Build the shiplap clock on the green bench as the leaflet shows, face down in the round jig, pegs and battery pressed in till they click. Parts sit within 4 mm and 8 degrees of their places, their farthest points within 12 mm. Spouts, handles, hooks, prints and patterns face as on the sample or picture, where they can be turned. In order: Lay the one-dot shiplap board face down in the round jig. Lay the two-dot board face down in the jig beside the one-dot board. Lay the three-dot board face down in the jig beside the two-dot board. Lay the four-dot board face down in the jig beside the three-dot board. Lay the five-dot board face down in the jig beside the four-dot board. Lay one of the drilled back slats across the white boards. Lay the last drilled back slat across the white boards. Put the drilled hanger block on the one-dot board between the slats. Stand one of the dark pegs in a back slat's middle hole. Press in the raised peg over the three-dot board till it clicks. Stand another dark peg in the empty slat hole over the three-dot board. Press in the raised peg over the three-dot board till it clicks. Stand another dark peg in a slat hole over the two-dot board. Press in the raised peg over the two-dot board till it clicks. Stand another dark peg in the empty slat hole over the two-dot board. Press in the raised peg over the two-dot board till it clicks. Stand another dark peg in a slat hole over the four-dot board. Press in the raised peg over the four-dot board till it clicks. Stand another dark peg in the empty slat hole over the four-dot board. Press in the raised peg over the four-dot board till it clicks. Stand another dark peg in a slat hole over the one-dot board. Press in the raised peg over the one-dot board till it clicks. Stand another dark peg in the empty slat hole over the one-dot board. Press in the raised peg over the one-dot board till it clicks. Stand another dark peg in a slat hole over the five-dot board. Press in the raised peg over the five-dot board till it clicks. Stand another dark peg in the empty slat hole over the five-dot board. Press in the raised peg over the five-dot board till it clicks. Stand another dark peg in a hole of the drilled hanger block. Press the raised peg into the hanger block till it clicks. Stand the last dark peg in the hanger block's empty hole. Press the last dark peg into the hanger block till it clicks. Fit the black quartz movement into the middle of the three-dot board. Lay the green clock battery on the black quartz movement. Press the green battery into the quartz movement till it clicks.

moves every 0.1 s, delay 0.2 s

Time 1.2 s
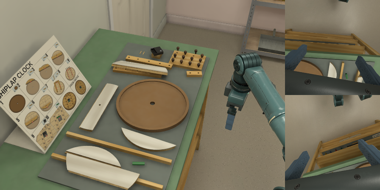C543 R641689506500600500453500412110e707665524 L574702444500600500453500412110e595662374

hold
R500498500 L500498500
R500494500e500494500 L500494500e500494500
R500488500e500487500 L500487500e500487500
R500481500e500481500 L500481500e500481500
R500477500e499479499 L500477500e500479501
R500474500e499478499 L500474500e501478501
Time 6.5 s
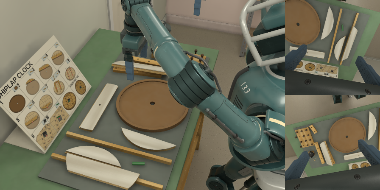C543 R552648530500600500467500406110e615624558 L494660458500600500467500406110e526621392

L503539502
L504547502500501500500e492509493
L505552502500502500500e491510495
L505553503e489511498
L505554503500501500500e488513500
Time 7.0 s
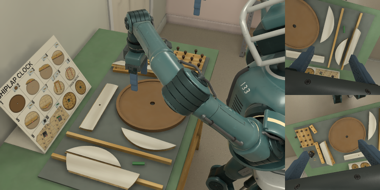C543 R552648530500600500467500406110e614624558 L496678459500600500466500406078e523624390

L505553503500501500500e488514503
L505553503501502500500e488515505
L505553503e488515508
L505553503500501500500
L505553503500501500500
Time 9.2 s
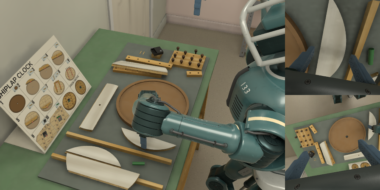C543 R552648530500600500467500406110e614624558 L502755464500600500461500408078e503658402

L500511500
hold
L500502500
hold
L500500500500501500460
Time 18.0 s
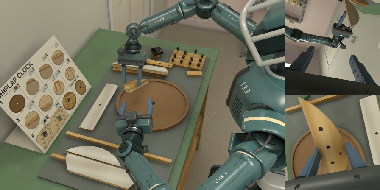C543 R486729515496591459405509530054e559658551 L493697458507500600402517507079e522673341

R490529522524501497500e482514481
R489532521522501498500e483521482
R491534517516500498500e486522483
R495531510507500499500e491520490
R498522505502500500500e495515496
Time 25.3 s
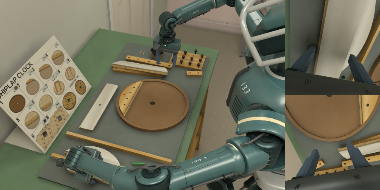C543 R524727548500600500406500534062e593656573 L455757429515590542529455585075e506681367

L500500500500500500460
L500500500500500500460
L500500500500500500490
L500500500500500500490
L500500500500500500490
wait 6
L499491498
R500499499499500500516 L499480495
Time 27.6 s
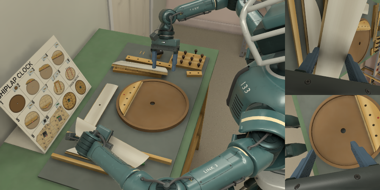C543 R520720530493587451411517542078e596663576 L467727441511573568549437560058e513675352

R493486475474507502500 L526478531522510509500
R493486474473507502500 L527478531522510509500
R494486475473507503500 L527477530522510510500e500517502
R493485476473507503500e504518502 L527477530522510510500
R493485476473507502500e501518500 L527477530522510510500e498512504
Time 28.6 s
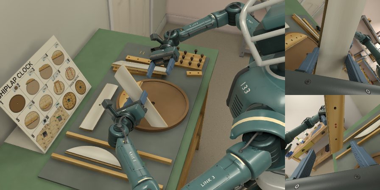C543 R512704500468505405418549530078e597685577 L497702476530508595581445479058e513697357

R494499484499500500500 L510493510
L504498503
R500500500
hold
R500500499 L499500500
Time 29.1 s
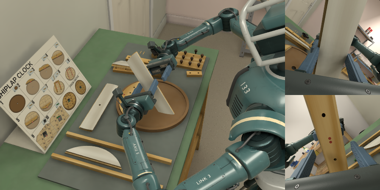C543 R508702491467499406419551528078e593687576 L503698482534500594582450471058e511699361

R498500493500501500500
R497500487501501500500
R496500484501501500500
R496500486501502500500
R496500488
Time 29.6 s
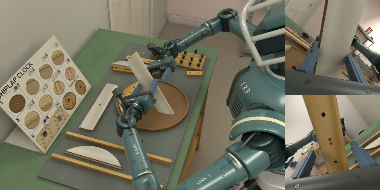C543 R508702487466500406419550529078e591688575 L503698482534500594582450471058e511699361

R497500490
R498500494
hold
hold
R500500501500500500460
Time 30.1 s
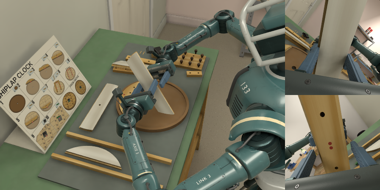C543 R506703482464501407419550531078e588689574 L503698482534500594582450471058e511699361

R500500500500500500460
R500500500500500500460
R500500500500500500460
R500499500500499500460
R500499500500499500490
R501500499500500500490
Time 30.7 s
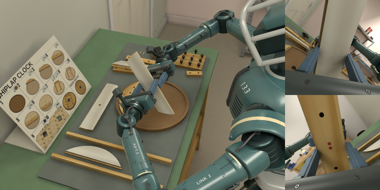C543 R506703482464501407420550531057e588689574 L503697482534500594582450471058e511699361

R501500499500500500490
hold
hold
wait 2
L500500500500500501518
hold
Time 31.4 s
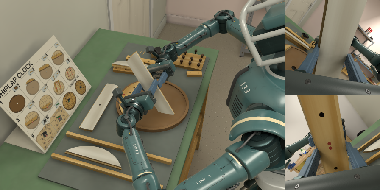C543 R506703482464501407420551531057e588689574 L503697482534500594581450471058e511699361

hold
hold
hold
hold
R501496503 L499500496
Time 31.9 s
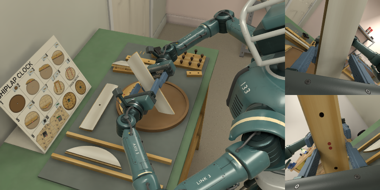C543 R506703482465501406419551531057e588689574 L503697482534500594582451471076e511699361

R502489509 L496500488
R501491517503499500500 L492500478
R498505525509498499500e503479503 L489500469
R495517527516496499500e498475501 L487500464
R494522524522495499500 L487500462
R494524519525494499500 L489500466
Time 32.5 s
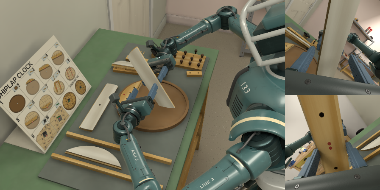C543 R506701489466506406419549533057e590683575 L500697474534500594582451471076e514699355

R494524518526494499500 L491500473
R494525519526495499500 L494500484
R494525520526495499500 L497500493
R494524520525494499500
R494524520525494499500
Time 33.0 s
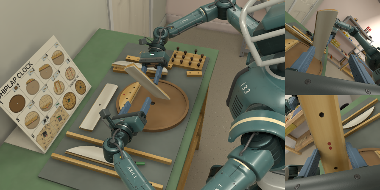C543 R503714500476547415416534543057e585670573 L495697458533500594582451471076e520697346

R495524520526495499500e482475484
R495522520526495499500
R494522521526494499500 L501500500
R494522521525494498500e481492484
R494522521525495498500e482499486
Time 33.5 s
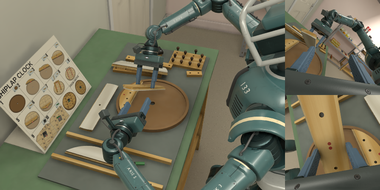C543 R500727511485582445412514545057e576658565 L494697458534500594582451471076e520697346

R494521520525495499500e483503487
R494523521525494499500e482507487
R493525522523494499500e482510487
R494527518517496500500e485512490
R496527511509498500500e491519497
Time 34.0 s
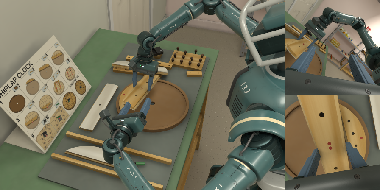C543 R497739522491599487408497538057e566657557 L495697458534500594582451471076e520697346

R499521505e496519502
R500510502
hold
hold
hold
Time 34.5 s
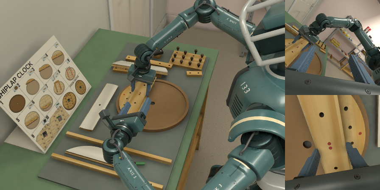C543 R495750528492600502406492534057e561665555 L495697458534500594582451471076e520696346

hold
R501505500
R501510500
R501512500
R500510500
R500508500
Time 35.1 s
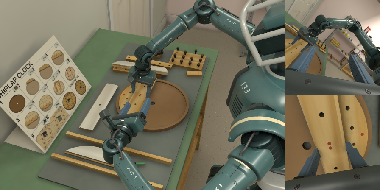C543 R495753528492600502406492534057e561666555 L495697458534500594582451471076e520696346

R500506500
hold
R499501500
hold
R499500500
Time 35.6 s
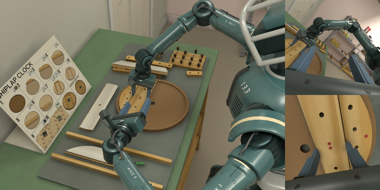C543 R495756528492600502406492534057e560668555 L495697458534500594582451471076e520696346

hold
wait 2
R500500500500500500510
R500500500500500500508
hold
hold
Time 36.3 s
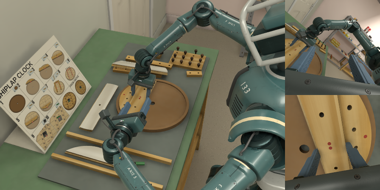C543 R495756528492600502406492534061e560668555 L495697458534500594582451471076e520696346

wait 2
R500494500
R500486500
R500478500
R500475500
R499476500
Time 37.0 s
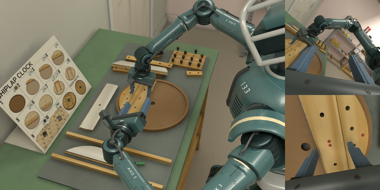C543 R495753528492600502406492534065e561667555 L495697458534500594582451471076e520696346

R500480500
R500489500
hold
hold
R500500500 B500500499
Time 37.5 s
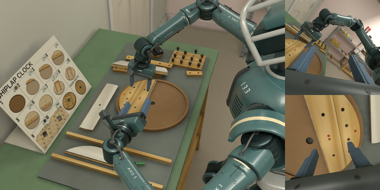C543 R495743528492600502406492534065e563662556 L495697458534500594582451471076e520696346

B500496490
B499488473
B499480455
B499476444
B499474439
B499475442
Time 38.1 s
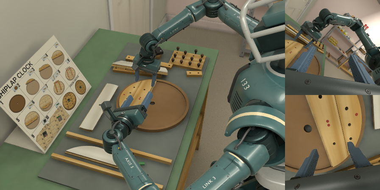C543 R503743539493600503409492540065e573661563 L497697470540500592580451465076e515696356

B499480453
B499487469
B500494485
B502496487
B506491474
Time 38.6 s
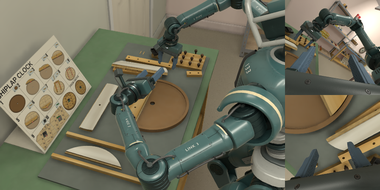C543 R528743569493600504418492557065e601662579 L510697501557500582572451451076e505696386

B509483455
B511478442
B511477439
B511478442
B509482453
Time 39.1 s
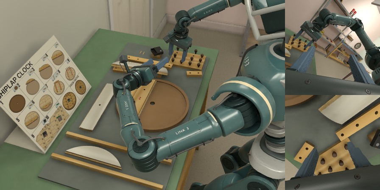C543 R543743586494600505425492566065e616661587 L516697521566500575565451442076e499696407

B506488469
B502495487
hold
hold
hold
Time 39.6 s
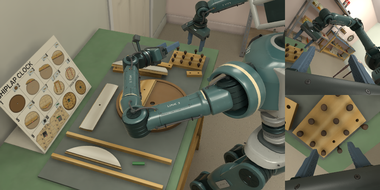C543 R564743604494600505436492576065e637662594 L528697544577500564556451433076e494696434

hold
hold
hold
L490506497499500501500
L479512493497500503500
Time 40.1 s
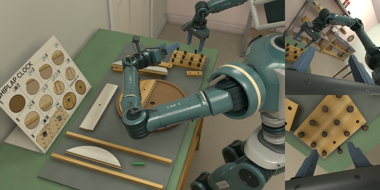C543 R563743603494600506436492576065e636662594 L528697543576500565556451434076e494696433

L469519490493500508500
L466523489489500514500
L464525489486500517500
L464524488484499518500
L463524487483499519500
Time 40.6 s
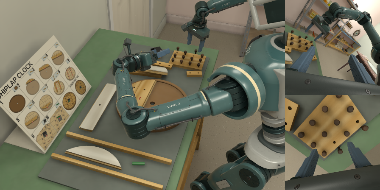C543 R563743603494600506436492576065e636661594 L516705539576515564562451438076e493694432

L463524487483499519500
L464524487484500519500
L463524487484500519500
L463523486484500519500
L462523486483500519500
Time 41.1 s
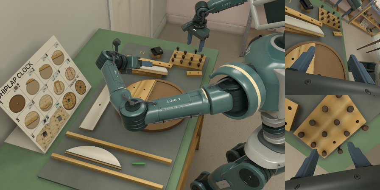C543 R563743603494600506436492576065e636661594 L497717532562557554578459453076e492687434

L461522486483499519500e498488513
L462522486484499519500e498487513
L462521485484500519500e499492514
L462521485484500518500e499495516
L461521485484500519500
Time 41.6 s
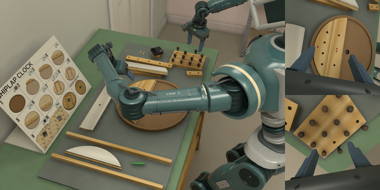C543 R563743604494600506436492576065e636662594 L476730524537587532590475464076e491681441

L462522485484500518500
L462525486486500516500
L464529487490500512500
L475530491494500507500
L488527496
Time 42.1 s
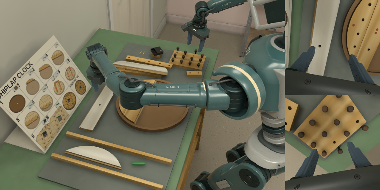C543 R563743603494600506436492576065e636662594 L454743516504600503595497468076e491681452

L497516499500500501500
hold
L500500500
hold
L500502500
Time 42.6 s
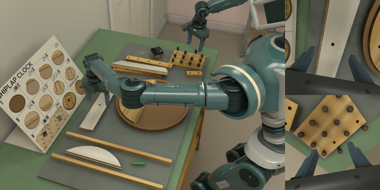C543 R563743603494600506436492576065e636662594 L449752514500600499595500468076e491684454

L501508500
L501514500
L500515500
L500514500
L500512501
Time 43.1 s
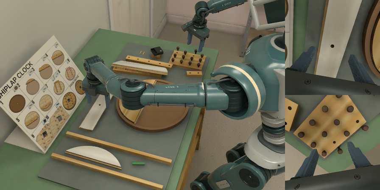C543 R563743603494600506436492576065e636662594 L449756514500600499595500469076e491685454

L500510501
L500506500
hold
hold
L500500500500499500460
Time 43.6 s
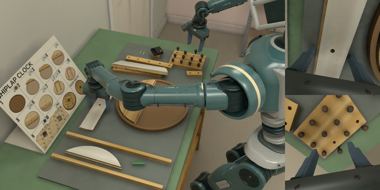C543 R563743603494600506436492576065e636662594 L449761514500600499595500469076e492688456

L500500500500499500460
L500500500500500500460
L501500500500500500460
L500501500500500500490
L500501500500500500490
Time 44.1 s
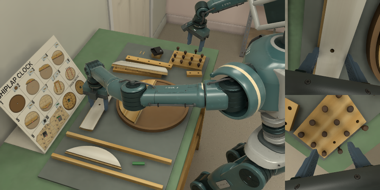C543 R563743603494600506436492576065e636662594 L449760514500600499595500469058e492688455

L500500500500500500490
hold
L500500500500500499500
hold
hold
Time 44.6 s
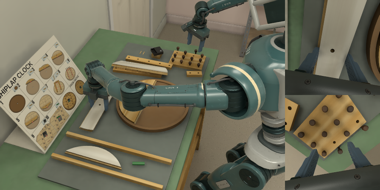C543 R563743603494600506436492576065e636662594 L449761514500600499595500469058e492688455

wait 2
L500491500
L500479500
L503464502
L510456505501500499500
L522457511505501496500
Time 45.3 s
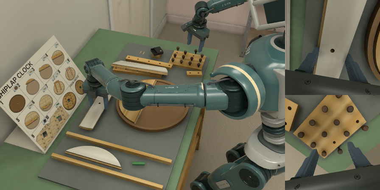C543 R563743604494600506436492576065e636662594 L449757514500600499595499469058e491686454

R500499499499500500513 L533462516509501491500
R500491494497500502500 L540470519512502487500
R501482490494501505500 L543476521515502485500e499496486
R500477486488503510500 L544481521516502485500
R499477484482503514500 L544481522516502484500
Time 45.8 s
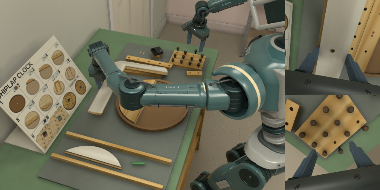C543 R563742603493600504436493576076e637661594 L462736520511599511594493467058e491679448

R498477484479503516500 L544482522516502484500
R498476485478504516500 L544482522517502484500
R498474484478504516500 L545481521517502484500
R499474484478503517500 L544480521517503484500
R499474485478503517500 L543480521516503484500
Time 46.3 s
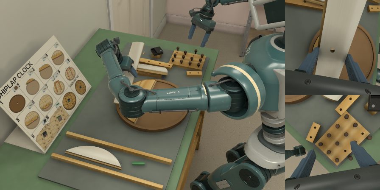C543 R563729595469592475441502581078e653665597 L485727532538584538589478459058e491682441

R499473485478503516500e522516500 L543480521516502484500
R498473485478503516500e519514499 L543480520516502484500
R498472485478504517500e519517498 L542479519517502484500e501508500
R499472486478504516500 L542479520517502485500e502515503
R499472486478503516500 L542478519516502485500
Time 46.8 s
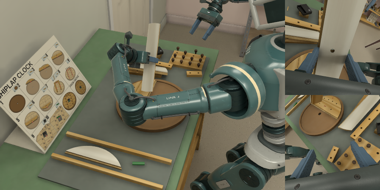C543 R562713586441558444443519580078e668676597 L511715544563552558577467446058e492688439

R497472485478503517500 L543479518516503484500
R496472485479504516500 L541479518516502485500
R492471481482503514500 L541479518514502486500
R487472477485502511500 L541479517512502488500
R482482477491501507500 L535483515508501493500
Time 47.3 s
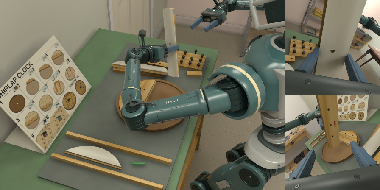C543 R561699579426517435441531575078e674684596 L531705553574517565566465434058e493698443

R481493480 L526488511504500497500
R488499488 L514494506
hold
hold
R500500500
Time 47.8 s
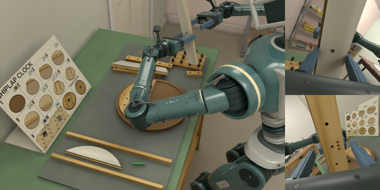C543 R553691569424500435439535571078e669689596 L547697560576500565561466428058e495705451

hold
L500500500
B500501505
B499502517
B497504535
B496506550
B495508561
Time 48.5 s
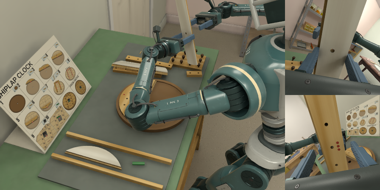C543 R550691566426500432436535569078e663689597 L544697558574501567564466431058e496705444

B495509565
B495508563
B496506554
B497505539
B498503522
